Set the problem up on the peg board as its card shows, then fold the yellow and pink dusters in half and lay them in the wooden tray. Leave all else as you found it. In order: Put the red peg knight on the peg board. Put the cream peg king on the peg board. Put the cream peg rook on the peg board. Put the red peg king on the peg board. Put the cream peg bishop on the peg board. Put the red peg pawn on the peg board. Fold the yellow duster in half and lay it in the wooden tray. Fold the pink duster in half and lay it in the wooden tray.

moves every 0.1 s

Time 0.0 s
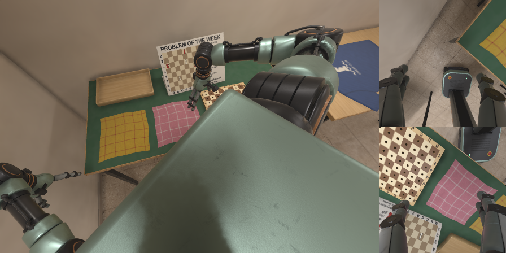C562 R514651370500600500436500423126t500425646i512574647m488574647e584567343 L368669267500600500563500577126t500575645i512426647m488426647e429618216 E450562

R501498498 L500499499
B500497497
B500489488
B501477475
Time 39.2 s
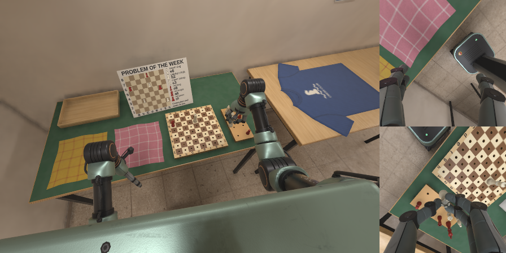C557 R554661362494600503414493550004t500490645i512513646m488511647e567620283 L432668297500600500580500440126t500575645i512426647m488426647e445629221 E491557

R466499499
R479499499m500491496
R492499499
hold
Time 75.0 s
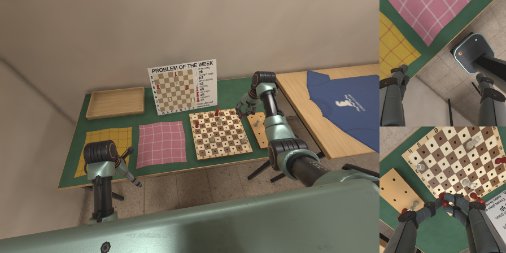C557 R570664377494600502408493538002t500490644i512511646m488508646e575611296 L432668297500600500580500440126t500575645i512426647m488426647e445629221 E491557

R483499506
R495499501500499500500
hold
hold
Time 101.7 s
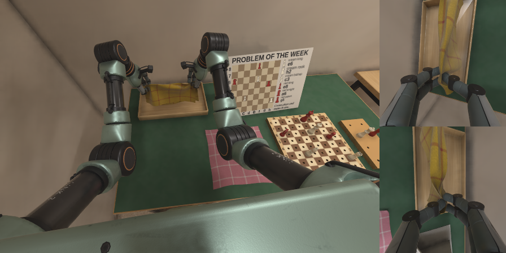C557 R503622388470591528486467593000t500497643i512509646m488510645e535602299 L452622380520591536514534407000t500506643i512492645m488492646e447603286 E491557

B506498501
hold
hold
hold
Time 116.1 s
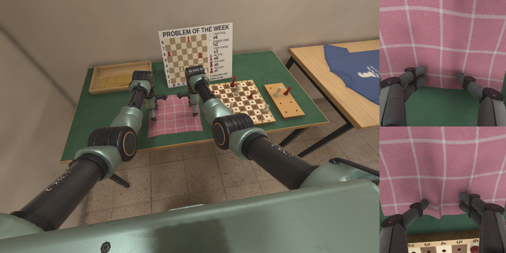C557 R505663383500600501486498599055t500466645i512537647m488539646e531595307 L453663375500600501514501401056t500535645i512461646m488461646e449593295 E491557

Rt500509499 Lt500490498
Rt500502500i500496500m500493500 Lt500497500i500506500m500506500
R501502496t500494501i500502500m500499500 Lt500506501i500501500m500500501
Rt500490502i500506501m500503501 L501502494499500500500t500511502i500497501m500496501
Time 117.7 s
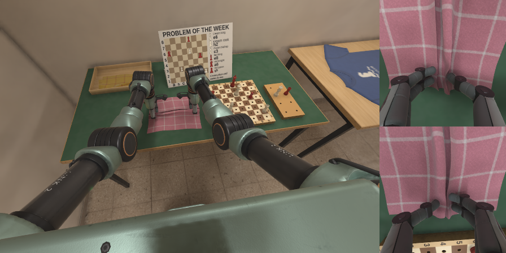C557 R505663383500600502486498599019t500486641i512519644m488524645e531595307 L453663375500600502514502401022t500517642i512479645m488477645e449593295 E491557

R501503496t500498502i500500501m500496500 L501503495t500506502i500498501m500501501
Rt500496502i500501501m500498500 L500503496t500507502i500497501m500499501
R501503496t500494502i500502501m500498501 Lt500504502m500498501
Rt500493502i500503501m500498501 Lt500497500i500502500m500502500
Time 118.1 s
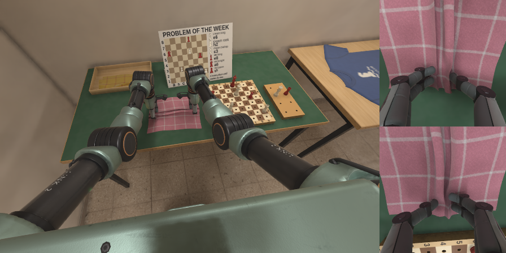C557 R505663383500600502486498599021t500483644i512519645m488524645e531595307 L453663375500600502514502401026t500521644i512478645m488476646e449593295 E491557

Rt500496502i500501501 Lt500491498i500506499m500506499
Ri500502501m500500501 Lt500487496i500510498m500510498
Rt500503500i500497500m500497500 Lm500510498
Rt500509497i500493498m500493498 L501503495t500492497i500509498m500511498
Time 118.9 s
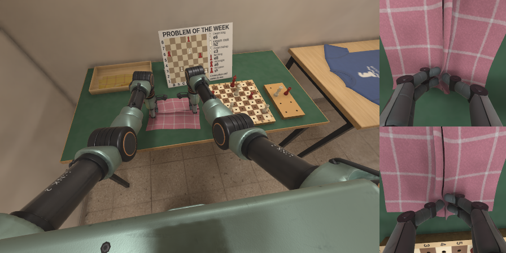C557 R505664382500600501486499599002t500494640i512511644m488516644e531595307 L453664375500600502514502401002t500507641i512488644m488487644e449593295 E491557

R501502496i500495499m500493499 L500503495t500496499
Rt500503500 Lt500495498i500507498m500506498
Rt500504500i500494499m500493499 L500503496i500508498
Rt500504499 Lt500495498m500506498
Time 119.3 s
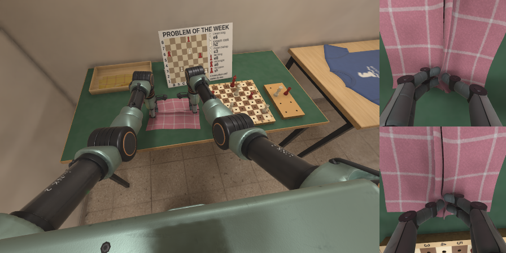C557 R505664382500600501486499599000t500495641i512510644m488513644e531595307 L453663375500600502514502401001t500506641i512488644m488488644e449593295 E491557

R501503496t500505498i500494498 L500503495
R501503497t500506498i500493498m500492498 L500504495t500494498
L500504496m500506499
hold
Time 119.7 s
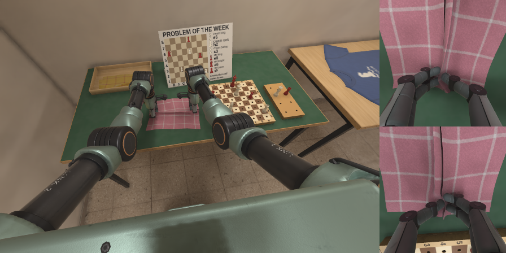C557 R505664383500600501486498599000t500495642i512509645m488513645e531594307 L453663376500600502514502401000t500506642i512488645m488488644e449593296 E491557

Rt500507497i500492497 Li500509497m500507498
Rm500491497 L500503496t500493498
hold
R501503497 Lt500493497
Li500509497m500508498
Lt500493497i500510497
hold
R501501497 L500502496m500508497
R501493497 L500494496t500492497
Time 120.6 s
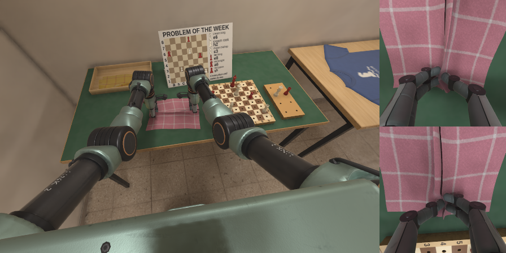C557 R505663382500600501486499599000t500495642i512509645m488512645e531594307 L453663375500600501514501401000t500506642i512490645m488489645e449593295 E491557

R500483498500500500500 L500484496
R500471499502500503500 L500472498502500498500i500509497m500509497
R500463499503499505500 L500464499505500495500t500491496
R501458500504499507500 L499458500506500494500
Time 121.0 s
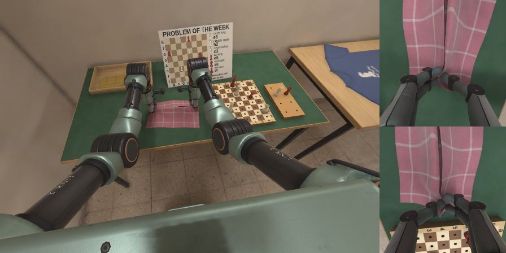C557 R505651382495600504485495599000t500495642i512510645m488511645e531598304 L453651375504600506514505401000t500505643i512491646m488490646e450597292 E491557

R500455502504499508500 L498455502506500494500i500509496
R499454503505499508500 L498454503507500494500m500509496
R498453504506499508500 L499453504508500494500i500510496
R498453504508499507500 L499453504510501495500
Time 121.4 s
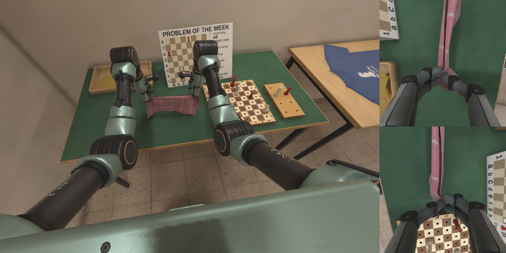C557 R504632384483598512485485598000t500495642i512509645m488510644e533599303 L452631377513598517515515402000t500505643i512491646m488490645e449599291 E491557

R498453505509498507500t500507497i500492497 L499453505511501496500
R498454505509498506500 L499455505510501497500
R498454506509499506500 L499455506510501497500t500490495
R498461506508499505500i500492497m500493498 L499461505509501497500
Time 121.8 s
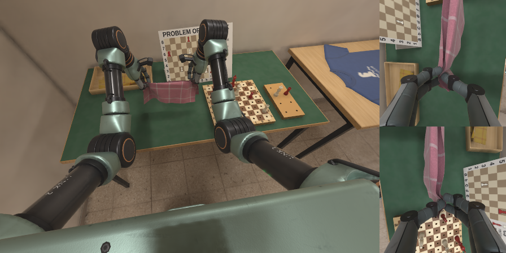C557 R503612388474593525485471594000t500496642i512508645m488510644e533597305 L452613380518593531514529405000t500505643i512492646m488490645e448597292 E491557

R498469504506499504500t500508497 L499469503507501498500
R499482501503500503500 L499482501504500499500
R500493500i500491496 L500493500
Rt500508496m500492497
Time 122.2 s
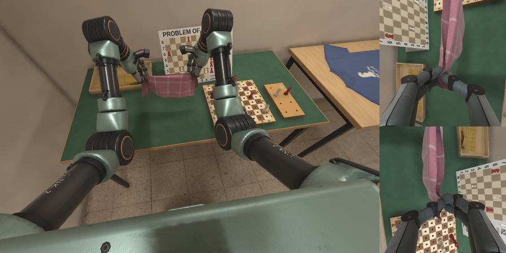C557 R502606389471591528486467593000t500496642i512509646m488510645e534596307 L452606381519591536515533407000t500505643i512492646m488490645e447596293 E491557

hold
hold
hold
R500500498
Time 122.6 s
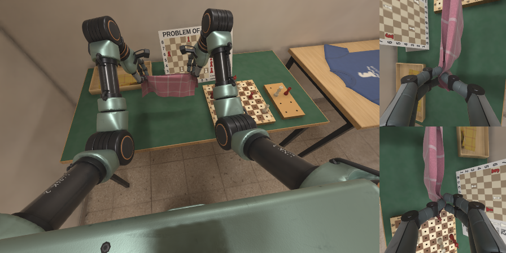C557 R502606389471591528486467593000t500496642i512509646m488510645e534596307 L452606381519591536515533407000t500505643i512492646m488490645e447596293 E491557

hold
hold
hold
hold
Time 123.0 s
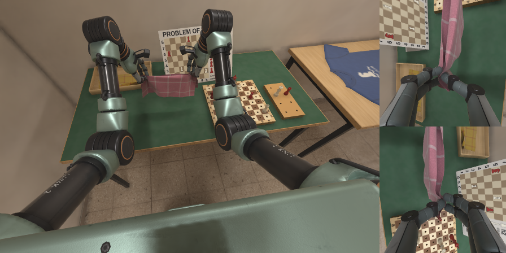C557 R502606389471591528486467593000t500496642i512509646m488510645e534596306 L452606381519591536515533407000t500505643i512492646m488490645e447596293 E491557

R500499499
hold
hold
hold
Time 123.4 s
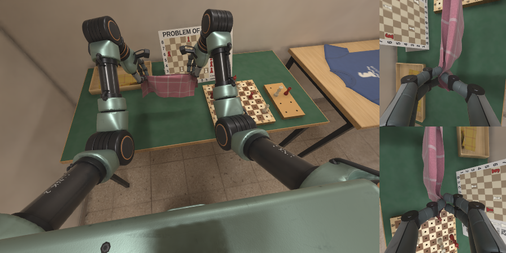C557 R502606389471591528486467593000t500496642i512509646m488510645e534596306 L452606381519591536515533407000t500505643i512492646m488490645e447596293 E491557

B502502500
B507507501
B514514502
B522521503
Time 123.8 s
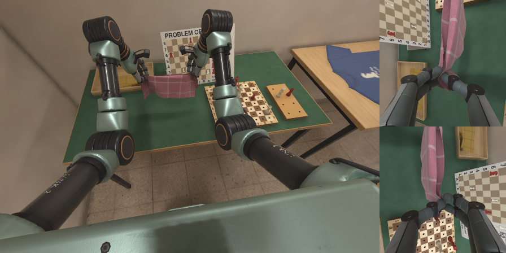C557 R502606389470591529486466593000t500496642i512509646m488510645e534596307 L452606382519591536514534407000t500505643i512492646m488490645e447596293 E491557

B530528504
B537535505
B541540506
B544544507
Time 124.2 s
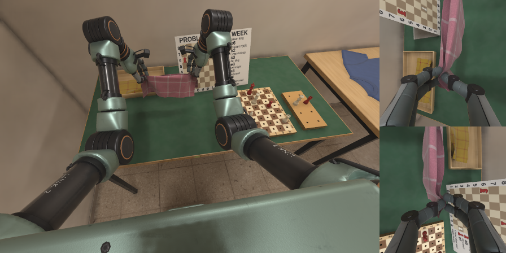C557 R502607389471591528486467593000t500496642i512509646m488510645e536596304 L452607381519592536515533407000t500505643i512492646m488490645e449596291 E491557

B548547507
B549548507
B549547507
B549547507
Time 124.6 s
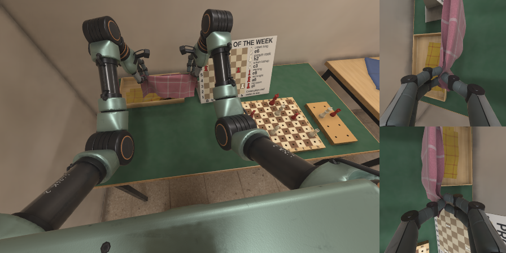C557 R502607389471591528486467593000t500496642i512509646m488510645e537596304 L452607381519591536515533407000t500505643i512492646m488490645e450596291 E491557

B545544506
B543542506
B537536506
R502498497501500500500 B532531505
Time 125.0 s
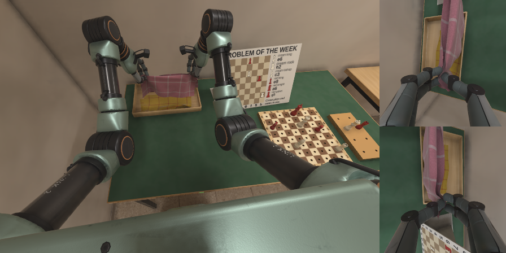C557 R503606388471591528486467593000t500496642i512509646m488510645e536596304 L452607381519591536515533407000t500505643i512492646m488490645e450596291 E491557

B526525504
B519518502
B511510501
hold
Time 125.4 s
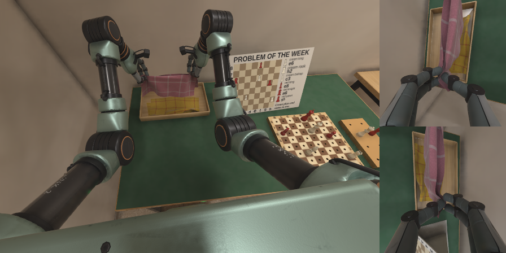C557 R503607388471591529486466593000t500496642i512509646m488510645e535596305 L452607380519591536515533407000t500505643i512492646m488490645e448596292 E491557

hold
hold
hold
R498500501
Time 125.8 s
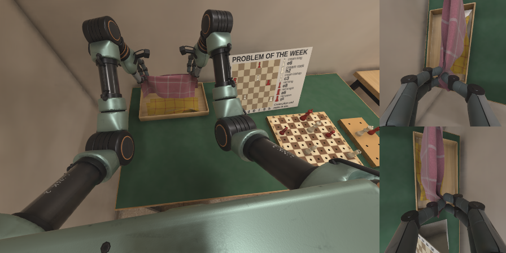C557 R502606389471591529486466593000t500496642i512509646m488510645e533596307 L452606381519591536515533407000t500505643i512492646m488490645e446596294 E491557

hold
hold
hold
hold
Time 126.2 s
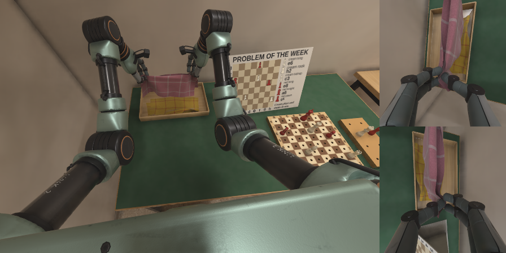C557 R502606389471591529486466593000t500496642i512509646m488510645e533596306 L452606381519591536515533407000t500505643i512492646m488490645e447596293 E491557

hold
hold
hold
hold
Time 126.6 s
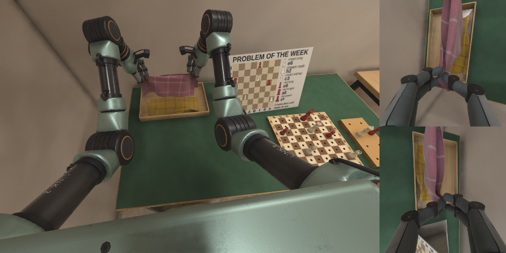C557 R502607389471591529486466593000t500496642i512509646m488510645e533596306 L452606381519591536515533407000t500505643i512492646m488490645e447596293 E491557

hold
hold
hold
hold
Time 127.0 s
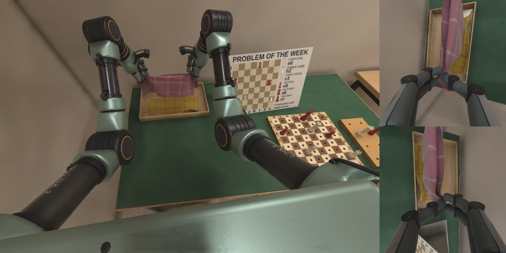C557 R502606389471591529486466593000t500496642i512509646m488510645e533596306 L452606381519591536515533407000t500505643i512492646m488490645e447596293 E491557

hold
hold
hold
hold
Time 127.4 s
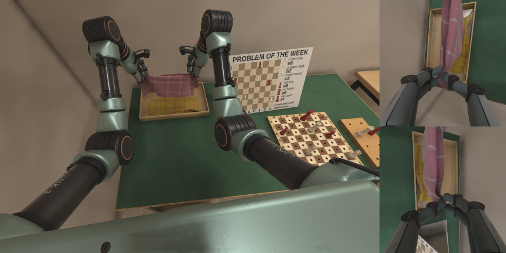C557 R502606389471591529486466593000t500496642i512509646m488510645e533596306 L452606381519591536515533407000t500505643i512492646m488490645e447596293 E491557

hold
hold
hold
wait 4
R500504510503500501500 L499504510503501499500
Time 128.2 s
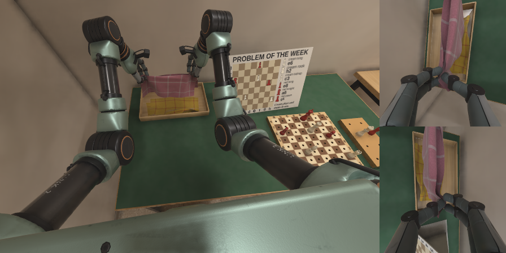C557 R502606389471591529486466593000t500496642i512509646m488510645e533596306 L452606381519591536515533407000t500505643i512492646m488490645e447596293 E491557

R499509522506500503500 L498509523506502499500
R499513530508500504500 L498513531508502499500
R499514533509499504500 L498514534510503499500
R499515534509499504500 L497514534510503498500
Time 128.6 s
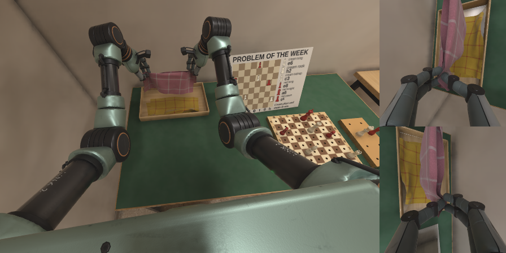C557 R502611399467587536487458590000t500496642i512509646m488510645e537595308 L451611391521588543513541410000t500505643i512492646m488490645e444594295 E491557

R499514534510500505500 L497514534511503498500
R499514533510500505500 L498514534511503498500
R499515533510500504500 L498514535510503498500
R499516530509500504500 L498514533510502498500
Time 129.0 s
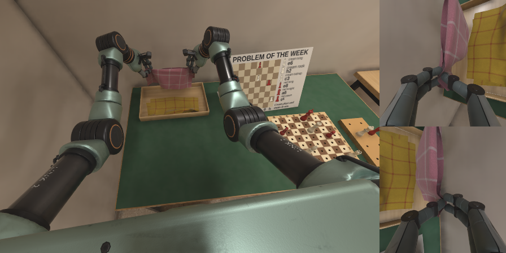C557 R501618416461579548490445583000t500496642i512509646m488510645e540591312 L450618409527580554510554416000t500505643i512492646m488490645e440588299 E491557

R499518524507499503500 L498517528509502499500
R500522511504499502500 L499521514
R501524497501500501500 L499524499
R502525487 L501526488500500499500
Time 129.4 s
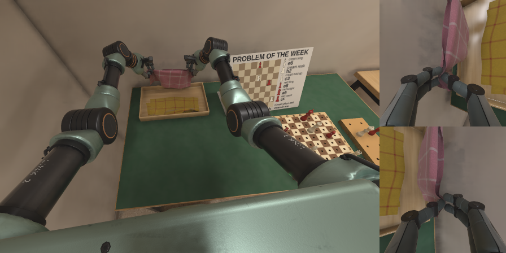C557 R501628421459575551491440580000t500496642i512509646m488510645e542590313 L450627416528575560509560420000t500505643i512492646m488490645e438583301 E491557

R502523483499500500500 L502525483499500499500
R502523478 L502523478499500500500
R502522474498500500500 L503522474498500500500
R503521472 L503521472
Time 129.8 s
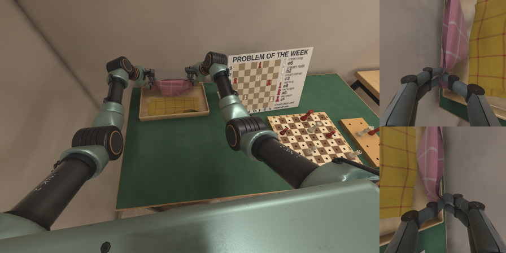C557 R502638413459576550491442581000t500496642i512509646m488510645e542600306 L451638408529576558509558419000t500505643i512492646m488490645e439595294 E491557

R503520471499500500500 L504520471499500500500
R503519472499500500500 L504520471499500500500
R503520472498500500500 L503521471498500500500
R503520472 L503521471
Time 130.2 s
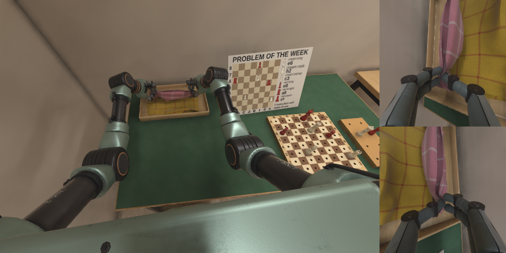C557 R503647402459577549491444582000t500496642i512509646m488510645e543611295 L452647396529577556509556418000t500505643i512492646m488490645e442607284 E491557

R502519473499500499500 L503519473
R502518475499500499500 L503518474499500499500
R502515479499500500500 L503515478498500499500t500491496i500509496m500509497
R502509487t500502499i500496498m500497499 L502509487t500497498i500504498m500504498
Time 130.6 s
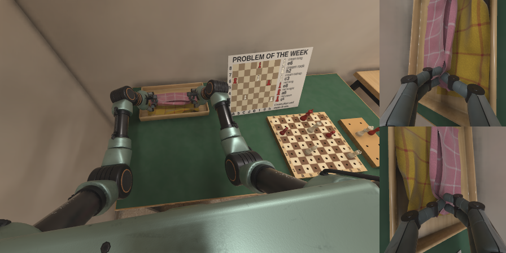C557 R504654393459578548491445583000t500496642i512509646m488510645e543617286 L453654387529578556510555417000t500505643i512492646m488490645e444615274 E491557

R501503495499500500500t500489502i500506500m500506501 Lt500509501i500493500m500494500
Rt500481503i500513501m500513501 Lt500518502i500486501m500488501
Rt500480503i500515501m500514501 Lt500519502i500485501m500487501
Rt500487501i500511501m500510501 Lt500513502
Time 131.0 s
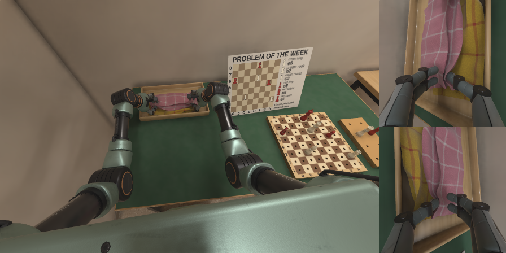C557 R504656391459578547491445583021t500481645i512518646m488519646e543618285 L453656385529578555510555417021t500519645i512481646m488481646e444616273 E491557

Rt500495500 Li500496500
Rt500499500m500501500 Lt500501500i500499500m500499500
R501498499 L500498498
R503492495 L497492494
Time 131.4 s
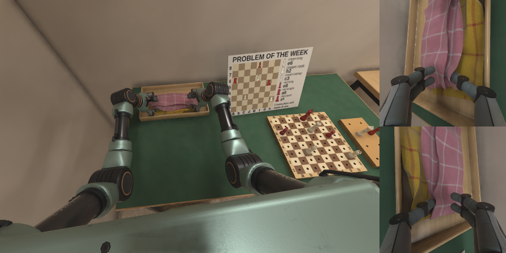C557 R504655391459578547491445583030t500476645i512523646m488523646e543618285 L453655385530578555510554417030t500524645i512477646m488477646e444616273 E491557

R507486491t500495500i500505500m500505500 L495486490
R510481489t500487500i500513500m500513500 L492480486
R512477489500500499500t500479500i500521500m500521500 L490477484500500501500t500505500i500495500m500495500
R515474490497500498500t500479500i500521500m500521500 L487474485496499502500t500513500i500487500m500487500
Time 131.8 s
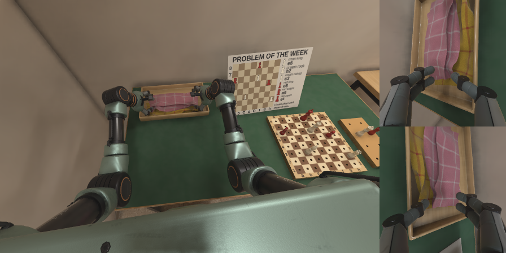C557 R508648387460578547491445583051t500465646i512533647m488533647e544620283 L450648380529578555509555417031t500525645i512477646m488477646e443618270 E491557

R517472491494501496500 L485473486492498503500t500521500i500479500m500479500
R519468493491501493500t500493500 L481469485490496504500t500521500i500479500m500479500
R521465493489501492500 L477464483488495505500
R522463492489502492500 L476462482487495506500
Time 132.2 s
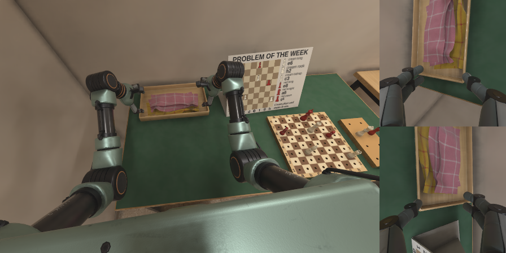C557 R517634383469588536488458590079t500451646i512548647m488547647e547616289 L441634372521588543512542410077t500548645i512454647m488454647e440616274 E491557

R522465492490502492500 L477463483487495505500
R518469494491501493500 L481469486490496504500
R514477496493501495500 L486478490493498503500
R508487497496500497500 L492488494495499502500
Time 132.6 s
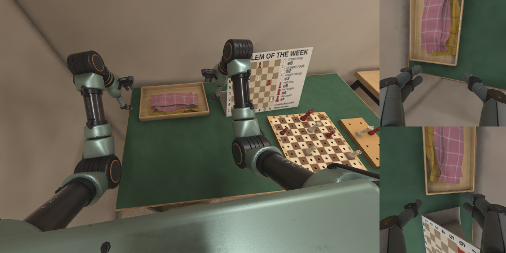C557 R525623381477594527486470594080t500451646i512548647m488548646e548610297 L433623367514594532514530406079t500549645i512453647m488453646e435610280 E491557

R503495498
hold
hold
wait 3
R499499500 L501499500
